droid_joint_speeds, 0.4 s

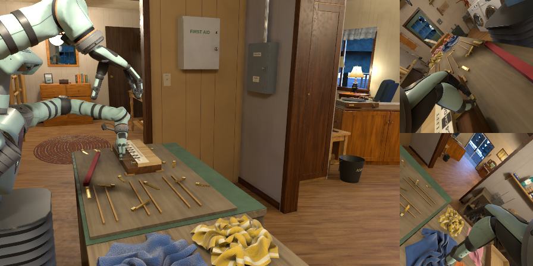R joints 51 136 -11 97 158 -95 40, 379 -412 421, 0 0 -100, 100 0 0, 81, tips 13 -10 103, 18 89 104, 3 90 105. L joints 77 79 -69 96 149 -77 -44, 488 248 61, -6 0 -100, 1 100 0, 2, tips 13 -28 105, 13 -49 106, 5 -37 58. Torso joints 187. Base. Camera 258 -1178 506, 39 89 -23, 92 -40 1

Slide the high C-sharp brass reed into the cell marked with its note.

[0.01, 0.00, 0.00, 0.00, 0.00, 0.00, 0.00, 0.00, 0.000, 0.000, 0.000, 0.000, 0.000, 0.000, 0.000, 0.000, 0.000, 0.08, -0.26, 0.00, -0.46, 0.07, -0.22, -0.04, 0.99, 0.000, 0.000, 0.000, 0.000, 0.000, 0.000, 0.000, 0.000, 0.000, 0.000, 0.000, 0.000, 0.000]
